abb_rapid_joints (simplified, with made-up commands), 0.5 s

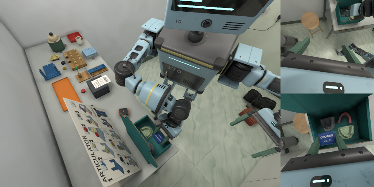R joints 115 -1 -94 89 -113 96 113, 498 59 100, 39 -16 -90, -38 -92 0, 49. L joints 111 85 -55 125 -71 85 0, 404 335 284, 36 -35 -86, -70 -71 0, 110. Torso joints 427. Base. Camera 753 93 781, -51 -31 -80, -53 85 1
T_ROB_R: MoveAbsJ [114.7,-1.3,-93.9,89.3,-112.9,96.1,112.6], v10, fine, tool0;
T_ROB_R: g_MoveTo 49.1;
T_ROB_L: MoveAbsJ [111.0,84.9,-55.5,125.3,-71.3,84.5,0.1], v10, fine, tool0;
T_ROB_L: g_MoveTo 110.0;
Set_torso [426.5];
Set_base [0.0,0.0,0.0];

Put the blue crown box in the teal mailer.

T_ROB_R: MoveAbsJ [110.3,-1.7,-99.3,87.8,-117.0,91.0,114.3], v150, fine, tool0;
T_ROB_R: g_MoveTo 43.2;
T_ROB_L: MoveAbsJ [111.2,84.8,-55.3,125.3,-71.2,84.7,0.2], v10, fine, tool0;
Set_torso [425.4];
Set_base [0.0,0.1,0.0];
